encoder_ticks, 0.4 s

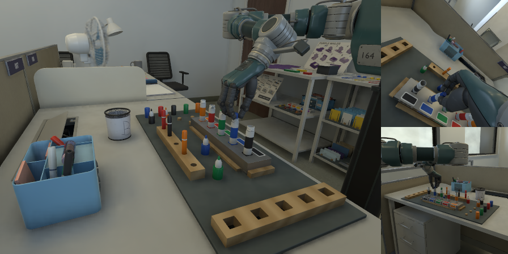R joints 88 44 -98 123 -134 79 -94, 503 -69 126, 1 -1 -100, 100 0 1, 10, tips 16 37 124, 21 62 124, 4 61 122, -10 40 66, -21 39 59. Torso joints 621. Base. Camera 840 393 304, -38 -85 -36, -92 40 3
3052,2552,937,3452,527,2947,974,10,16,37,124,21,62,124,4,61,122,-10,40,66,-21,39,59,621,0,0,2048

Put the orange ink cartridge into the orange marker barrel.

3087,2550,968,3411,593,2938,918,31,15,25,124,23,71,125,6,69,125,-10,40,65,-21,39,59,621,0,0,2048
